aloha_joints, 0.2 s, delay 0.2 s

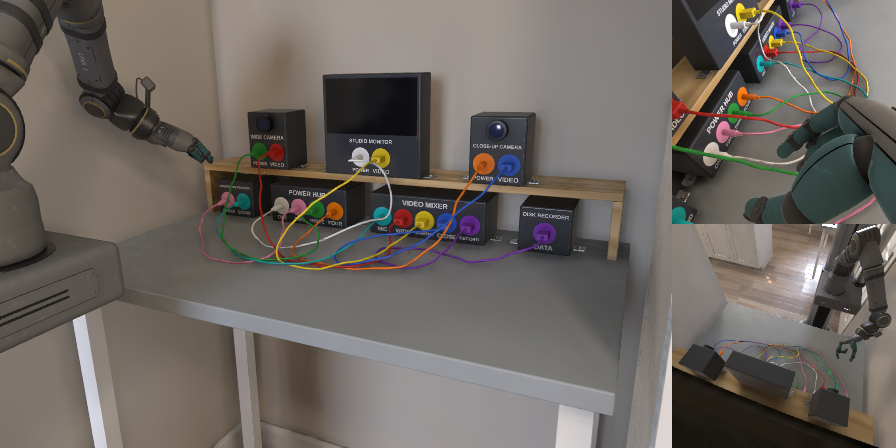R joints -2 34 31 105 93 -59 22, 572 111 183, 80 14 -58, -3 -96 -27, 26, tips 13 13 105, 13 66 105, 5 37 62. Torso joints 581. Base. Camera -312 -693 363, 84 46 -28, 48 -88 -3
[-0.033, 0.599, 0.540, 1.833, 1.626, -1.029, 0.391, 0.32, 0.013, 0.013, 0.105, 0.013, 0.066, 0.105, 0.005, 0.037, 0.062, 0.581, 0.000, 0.000, 0.000]

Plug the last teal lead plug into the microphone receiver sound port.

[-0.037, 0.472, 0.512, 1.929, 1.603, -1.149, 0.228, 0.32, 0.013, 0.013, 0.105, 0.013, 0.065, 0.105, 0.006, 0.036, 0.062, 0.581, 0.000, 0.000, 0.000]
